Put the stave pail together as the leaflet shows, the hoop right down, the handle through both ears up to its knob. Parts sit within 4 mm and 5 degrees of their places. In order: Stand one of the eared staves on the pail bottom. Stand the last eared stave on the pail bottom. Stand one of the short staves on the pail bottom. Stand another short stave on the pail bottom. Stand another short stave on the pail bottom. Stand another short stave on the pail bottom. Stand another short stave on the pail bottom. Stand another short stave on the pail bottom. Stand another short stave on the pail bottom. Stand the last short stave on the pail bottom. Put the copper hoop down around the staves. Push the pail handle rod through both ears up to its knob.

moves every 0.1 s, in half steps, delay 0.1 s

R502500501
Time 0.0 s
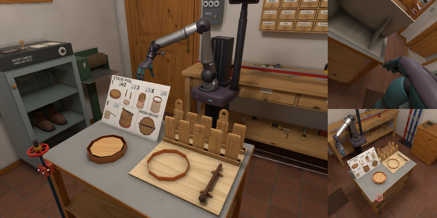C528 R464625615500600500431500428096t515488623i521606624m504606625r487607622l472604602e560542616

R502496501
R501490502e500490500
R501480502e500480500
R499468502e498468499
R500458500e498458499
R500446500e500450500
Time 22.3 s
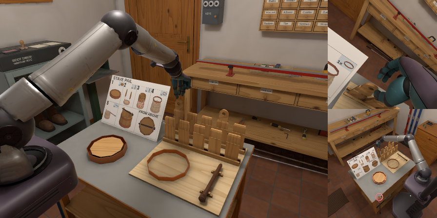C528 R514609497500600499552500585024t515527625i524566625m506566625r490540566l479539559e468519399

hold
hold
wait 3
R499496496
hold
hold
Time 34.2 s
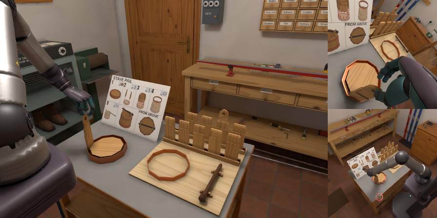C528 R405613468500600499599500487024t515527625i523566625m506566625r490540565l478539560e386501407

R651440500500480500500
R665452500500474500500
R672460498501470498500
R675466496501466498500
R677472495501464498500e579476480
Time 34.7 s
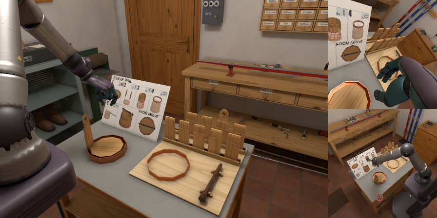C528 R435602468500600498600500502024t515527625i523566625m506566625r490540566l478539560e398491400

R677478495501460498500
R677482495500458500500
R677484495502456501500
R679488496502456501500
R679492496502456499500
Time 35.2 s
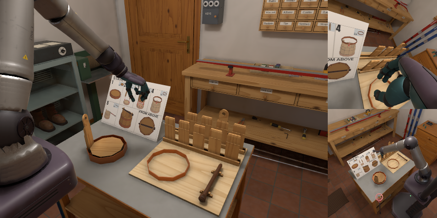C528 R470598467500600498596501529024t515527625i523566625m506566625r490540566l478539560e415488397

R681494496502456499500
R681496496502454499500
R681498496502454499500
R681502496504456501500
R680504498504458501500e690574426
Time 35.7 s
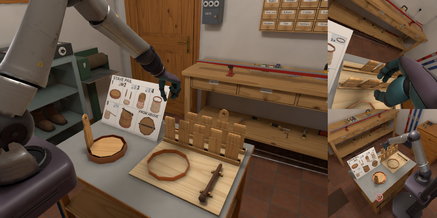C528 R505598466501600498582501557024t515527625i523566625m506566625r490540566l478539560e440491392

R682504499504460501500
R682506499504462501500
R682508499504464501500
R674514498504468501500
R663522499504474501500
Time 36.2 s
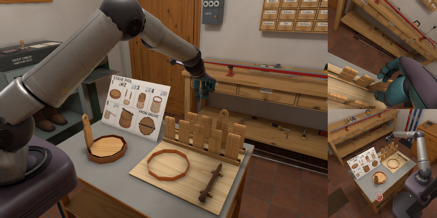C528 R540600467500600498563501577024t515527625i523566625m506566625r490540566l478539560e475510379

R635538497504480499500
R602552495502484499500
R562546494
R530530497
hold
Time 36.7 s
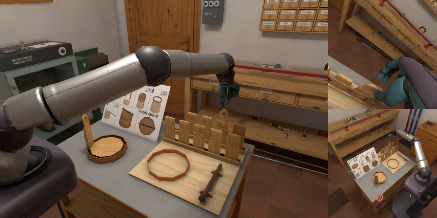C528 R564608466500600499553500585024t515527625i523567625m506566625r490540566l478539560e489538380

hold
hold
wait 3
R496498499
R494498500
hold
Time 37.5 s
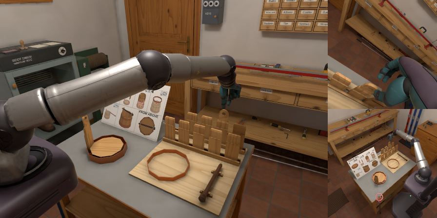C528 R564609466501600500553500585024t515527625i523567625m506566625r490540566l478539560e489541381

R494496498
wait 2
R496498499
hold
R496506499t500502499m500501500
R496538499t501506499i500498500m500499500r500500499l501500499
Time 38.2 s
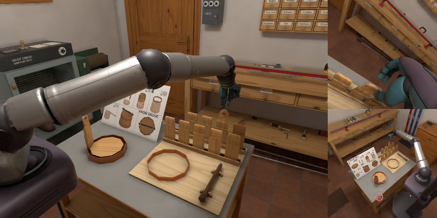C528 R564608466501600500553500585024t515527625i523567625m506566625r490540566l478539560e489540381

R498570499501498502500t500505500i500496500m500496500r499500500l501500500
R498590499i500495500
R498588501t500503500i500495500m500496500r500500501
R498562499t500504500i500495500m500496500
R496536499t500504500i500495500m500496500
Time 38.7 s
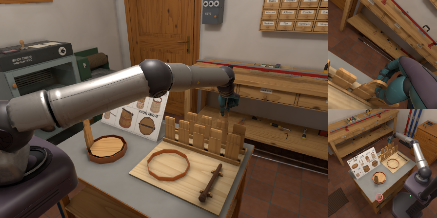C528 R564621467499600500552500585014t515533624i523561625m506562625r490540566l479539560e490548382

Rt500504500i500495500m500496500
Rt500504500i500495500m500496500
Rt500502500m500496500
Rt500499500i500500499m500496501
Rt500502499i500498499m501500500
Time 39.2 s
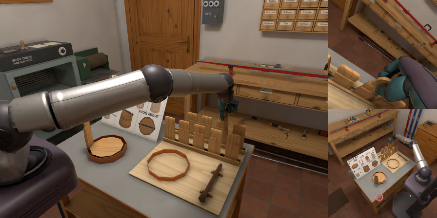C528 R564625467500600500552500585004t515537625i524555626m506556625r490540566l479539560e490551382

Rt500508498i499496499m500499499r500500499l500500499
R499492498t501512497i499494499m500498498r500500497l500500497
R497464497t501510497m500497498
R495430496500496500500m500496498r500500497l501500497
R488386492500486500500r500500497
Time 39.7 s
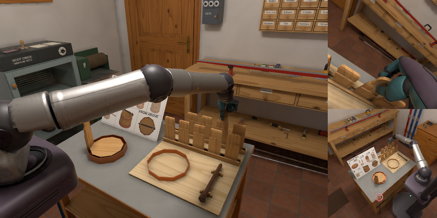C528 R564624467499600500552500585002t515538625i524555626m506556625r490540564l479539557e490550382

R472358487500472500500r500500497l501501498e499430462
R448344478500460500500r500500497l500500498
R419346471500448500500
R386364468502438501500r500501497l500500498
R359390470502430501500
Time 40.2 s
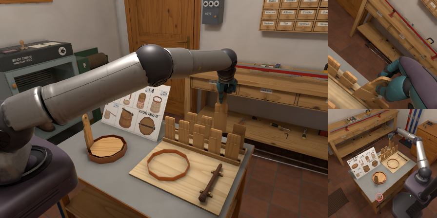C528 R558599464500600500536500593002t515538624i524555626m507556625r490540560l479540554e490534374

R336424476502424501500
R324454482500420500500r499501498l500501499
R315484490500416500500
R313506496499412502500e504500474
R311524502501410502500r500502499l500501499e509516492
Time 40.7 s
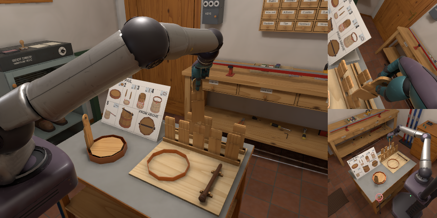C528 R527584460501600501486499599002t515538624i524555626m507556625r490541557l478541552e488520359

R312534506501410502500e512528510
R316542509501412502500e511534526
R316548509501412502500
R318552508499416502500
R319556504499418502500
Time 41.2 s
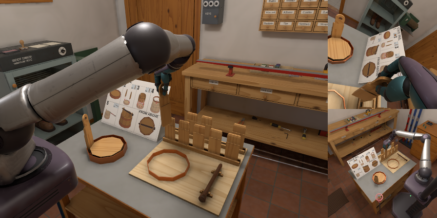C528 R491591462500600501432499574002t515538624i524555626m507556625r490543556l478542551e489524360

R322558501499424502500
R325564497499430502500
R335574492499438502500
R353582489499448502500e492550567
R393586488499460502500e496554555
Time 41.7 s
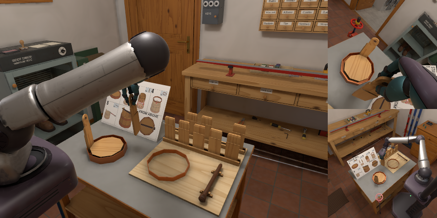C528 R457603464499600500405499531002t515538624i524555626m507556625r490543556l478542551e488530373

R430578491501474502500t502509497
R464554493
R483528495502492501500
hold
R499502498500498500500
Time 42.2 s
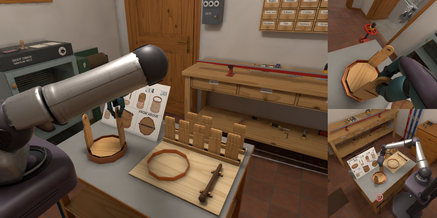C528 R442617463498600500401498512002t515538624i524555626m507556625r490543556l478542551e488538381

hold
hold
R501498498500502500500
R501500496499504504500
R503502497496508507500
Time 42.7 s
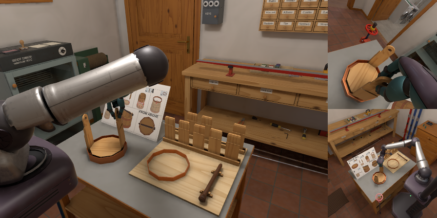C528 R442617463498600500401498512002t515538624i524555626m507556625r490543556l478542551e488538381

R503506497495510509500
R505508497495510509500
R503510497498508508500
R503508497
R505506497
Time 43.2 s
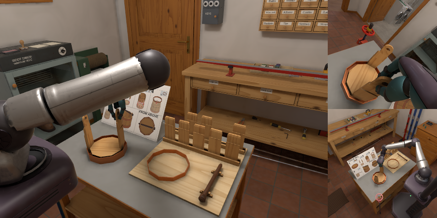C528 R442619462492600498402493517002t515538624i524555626m507556625r490543556l478542551e489541380

R505504497499500498500
R506502495499500496500
R505500497498500491500
R505500497498500491500
R503500497500500492500
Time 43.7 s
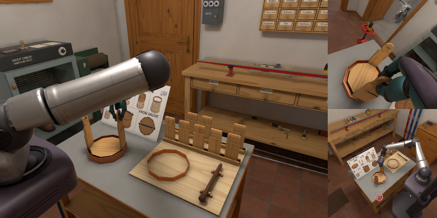C528 R444620462494600497402494518002t515538624i524555626m507556625r490543556l478542551e489541380

R502504499500500494500
R501508498t503509498m499495498
R498512499
R496514499500500500500
R494514498
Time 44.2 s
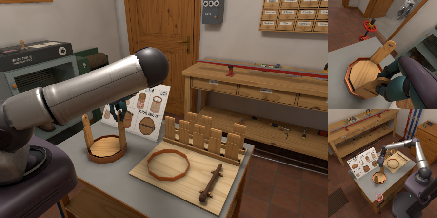C528 R444621462497600496402498518002t516537625i524554626m506555625r490543556l478542551e488540381

R495514496501500502500
R495514496
R497514497
R496514499
R496514499
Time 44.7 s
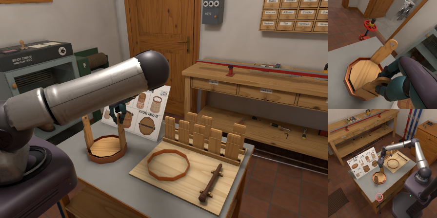C528 R443624462496600497402497518002t516538625i524554626m506556625r490543556l478542551e489542382

R498514499
R499512498
R499508498
hold
R499498498
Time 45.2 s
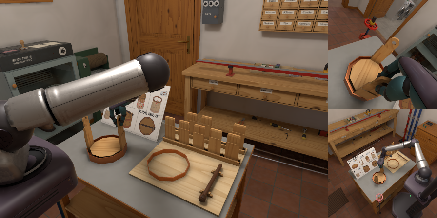C528 R443627462496600497402497518002t516538625i524554626m506556625r490543556l478542551e489543382

hold
R501498498
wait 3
R499498498t501507498i499496499m500497499
R499496498t500502499i500499499m500499499
Rt500499500i500501500m500501500
R499494498t500497500i500503500m500503500
Rt500495500i500505500m500505500
Rt500492500i500509500m500508500r500498504l500498504
Rt500495499m500505500r500499504l500499503
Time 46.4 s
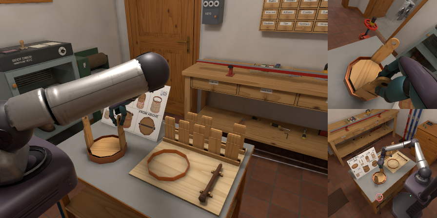C528 R443626462496600497402497518009t516534625i524558626m506559625r490543556l478542551e489543382

Ri500504499r500498506l501498506
Rr500500504l501499504
Rr500500503l500500503
Rt499500500r500500502l500500502
Rr500500502
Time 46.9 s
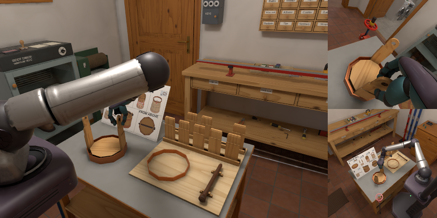C528 R443626462496600497402497518020t516529624i524564625m506564625r490541563l478539558e489543382

R501498498
R502500499r500500502l501500501
Rr500499501
Rr500499501
hold
R499498498
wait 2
R499466498t500498500i500502500m500503500
R502434499500502500500
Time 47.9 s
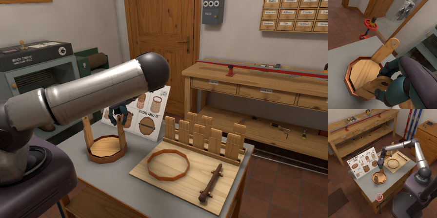C528 R443626462496600497402497518020t515529624i524564625m506564625r490540566l479539560e489543382

R512398502502512501500
R528382504504526499500
R552392514507548498500
R577418523507566496500
R591448530510580495500
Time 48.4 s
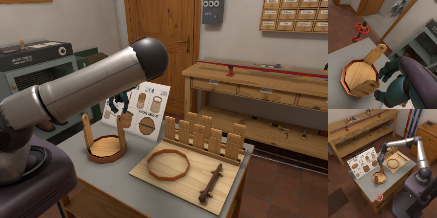C528 R447609463497600499405497530024t515527624i524566625m506567625r490540566l479539560e488532376

R595472531511586493500e493446446
R594490528509588490500
R590502527510588488500
R586510526508590488500
R584518527507590485500
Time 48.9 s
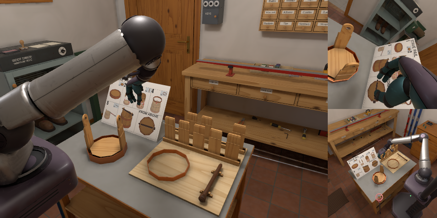C528 R466603469503600505436499577024t515527624i524566625m506567625r490540566l479539560e486519366

R582522527505590485500
R582528527505588485500
R580530524503586484500
R580532524501584484500e355448634
R582538525501582484500e346478650
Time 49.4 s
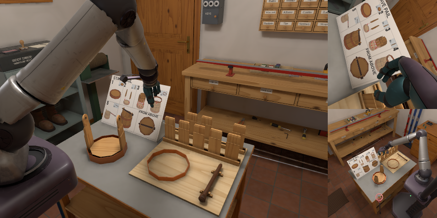C528 R482609474514599501491501600024t515527624i524566625m506567625r490540566l479539560e469503378

R584546525498582485500e343516659
R575556523498574485500e353546656
R559564520498564485500
R538552513498544487500
hold
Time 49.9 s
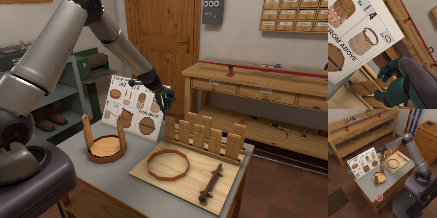C528 R498620478519598489543501590024t515527624i524566625m506567625r490540566l479539560e443505407

hold
hold
hold
hold
R501522498t500502500i500499500m500498500
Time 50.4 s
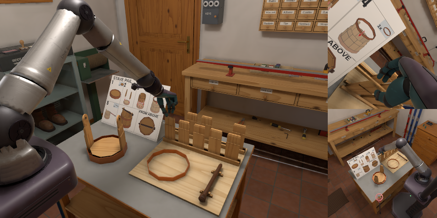C528 R500624479522597486553500585024t515527624i524566625m506567625r490540566l479539560e436510414

R501542498t501503499i499500500
R499554498t501510498i499497500m500496499r500500498l500500498
R500552500t500503500m500495500r500500501l500499500
R501536498t500501501i500497500r500500501l500500501
R501524496t500500501i500497500m500496500r500500501l500500501
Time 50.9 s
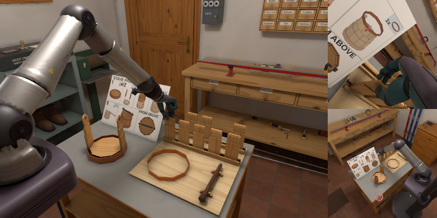C528 R500631479522597486552500585014t515534623i523564625m506562625r490540565l479539559e435515418

Rt500502501i500497501m500495500
Rt500503500i500497500
Rt500504500i500495500
R501498498500502500500t500504499i500497499m500498499
Rt501512496i499495498m500494497r500500497l500501498
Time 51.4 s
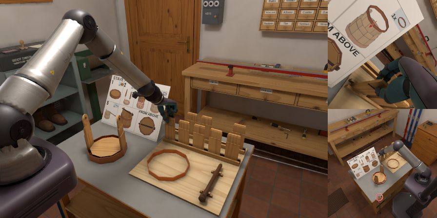C528 R500634479522597486552500585008t515535624i523559625m506557625r490540566l479539560e435517419

Rt502519493i499492497m500491495l501500497
R501494498t502519492i499492497m499490495r500500497l501501497
R499472498i499492497m499489495r500500497l501501497
R494444498500502500500r500500497
R471418500500516500500i498492497r500500497l500500498
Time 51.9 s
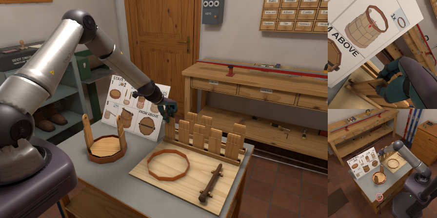C528 R500633479522597486553500585004t516538623i524557625m506556625r490540562l479540556e435517419

R439408500500532500500r500500497l500500498
R402414506500552500500
R376430510501568498500t501518493r500501497l500501498
R362450515501578498500
R359468516501582498500e356538515
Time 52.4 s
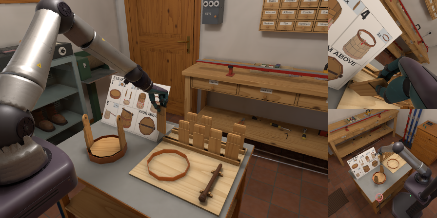C528 R488618480518597481571501570004t516538623i523557625m507556625r490540558l479541553e416509418

R364484515501584498500r499501499l500501499e387552516
R368496514501586498500e413562520
R371504513501586498500
R371510513499586498500r500502499
R371516511498586499500
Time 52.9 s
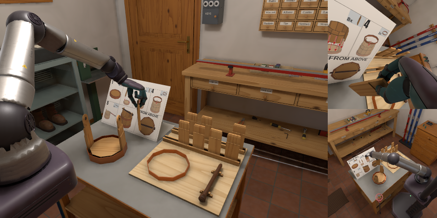C528 R461615484506597476598499521004t516538623i523557625m507556625r490542556l478542551e393518422

R369518511498586499500
R365520505498586499500
R358522499498584499500
R355526490498578499500
R360532479498570501500
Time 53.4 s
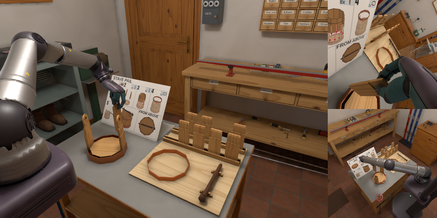C528 R435618487493597477593498464004t516538623i523557625m507556625r490543556l478542551e388534427

R385536472498554501500
R417538469498540501500
R451530475
hold
R492506491
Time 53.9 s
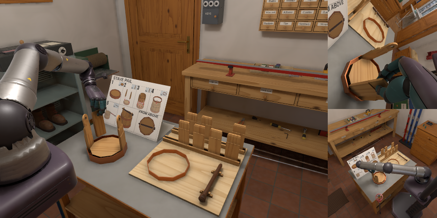C528 R413625483485597480574498433004t516538623i523557625m507556625r490543556l478542551e386542429

hold
hold
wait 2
R498502493498496499500
R497506491497492497500
R495508490495490496500
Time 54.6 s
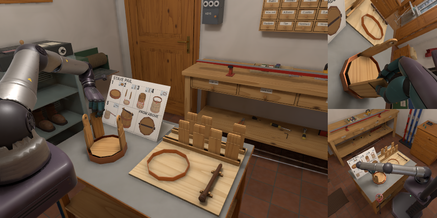C528 R412626483484597479574497432004t516538623i523557625m507556625r490543556l478542551e386542429

R495508488495488496500
R495508490497490497500t500518493i499492497
R494510492
R492508493
R489504495
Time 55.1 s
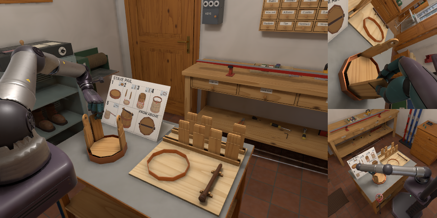C528 R411628481488596476578494438004t516538623i523557625m507556625r490543556l478542551e383543428

R489502495503500503500
R489500495505500506500
R490498497507500506500
R492498500507500506500
R494502498
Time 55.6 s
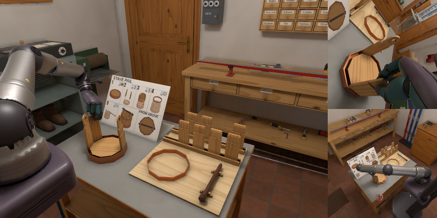C528 R409629481486596477578497438004t516537623i523557625m507556625r490543556l478542551e382542428

R498508499503500503500
R501510496
R504512495
R506512495500500500500
R506514493498500499500
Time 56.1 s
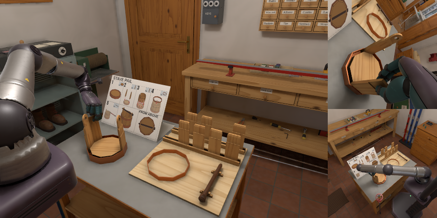C528 R408631481484597479578499438004t516537624i523557625m507555625r490543556l478542551e382542428

R506514495
R504512495
R504512495
R504512495501500498500
R504514495
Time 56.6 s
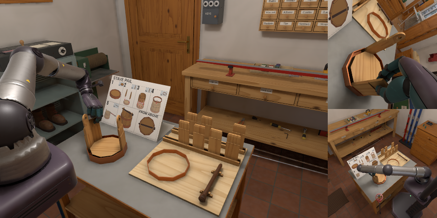C528 R409634481485596478578498438004t516537624i523557625m507555625r490543556l478542551e382544428

R501514496
R501510496
hold
R501498496
hold
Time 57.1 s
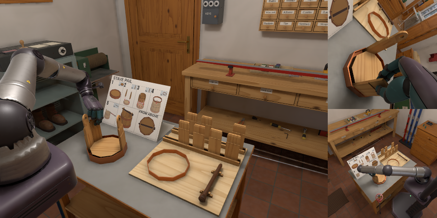C528 R409636480486597478578498438004t516537623i523557624m507555625r490543556l478542551e382545428

hold
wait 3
R501498498t500516494i499494498
R501496498t500507498i500497499m499496498
R501494498t500499500i500501500m500501500
Rt500498500i500503500m500503500
